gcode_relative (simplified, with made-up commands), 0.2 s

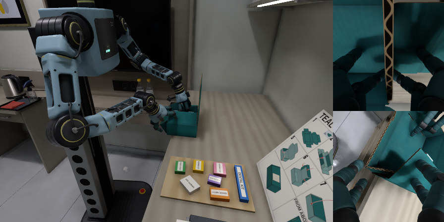R 342 3 926, 34 54 -77, 76 32 56, 83, tips 19 -48 131, 19 51 131, -19 48 131, -19 -47 131. L 454 213 874, 37 -6 -93, 15 99 -1, 88, tips 19 53 130, 19 -51 131, -19 -7 126, -19 7 126. Base. Camera 420 -767 1389, -9 88 -46, 100 8 -2

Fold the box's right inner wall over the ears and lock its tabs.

T1 G91 G1 X9.3 Y2.5 Z-2.2 A-1.8 B0.9 C-6.4 S78.1
T2 G91 G1 X-0.4 Y0.0 Z0.2 A0.0 B0.0 C0.0 S87.7
